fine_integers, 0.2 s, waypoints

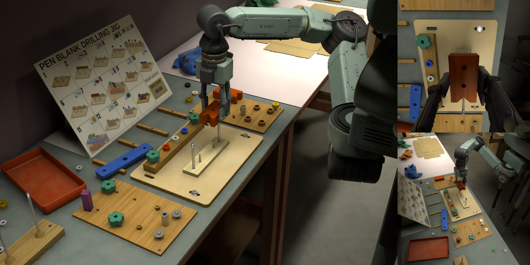R 614 -42 995, 0 0 -100, -100 -1 0, 46. Base. Camera 58 920 1668, 44 -70 -56, -86 -52 -3
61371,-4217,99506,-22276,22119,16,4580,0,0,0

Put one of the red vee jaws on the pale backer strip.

61371,-4217,97906,-22343,22056,-60,3657,0,-36,-3
